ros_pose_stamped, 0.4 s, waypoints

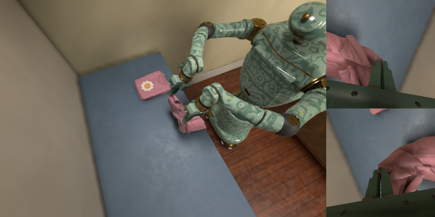R 688 -90 261, 52 0 -86, -86 0 -52, 5. L 686 80 256, 51 1 -86, 86 1 51, 3. Base. Camera 892 319 971, -16 -43 -89, -92 38 -2
right_pose: {position: {x: 0.6875, y: -0.0901, z: 0.2605}, orientation: {x: -0.681, y: 0.681, z: -0.191, w: 0.189}}
right_gripper: {position: 0.0046}
left_pose: {position: {x: 0.6860, y: 0.0802, z: 0.2565}, orientation: {x: 0.679, y: 0.685, z: 0.189, w: 0.184}}
left_gripper: {position: 0.0031}
base: {forward: 0.0000, left: 0.0000, turn_left: 0.000}

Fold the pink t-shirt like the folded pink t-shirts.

right_pose: {position: {x: 0.6997, y: -0.0899, z: 0.2734}, orientation: {x: -0.681, y: 0.682, z: -0.187, w: 0.187}}
right_gripper: {position: 0.0068}
left_pose: {position: {x: 0.6981, y: 0.0800, z: 0.2688}, orientation: {x: 0.678, y: 0.688, z: 0.187, w: 0.179}}
left_gripper: {position: 0.0000}
base: {forward: -0.0001, left: 0.0000, turn_left: 0.000}
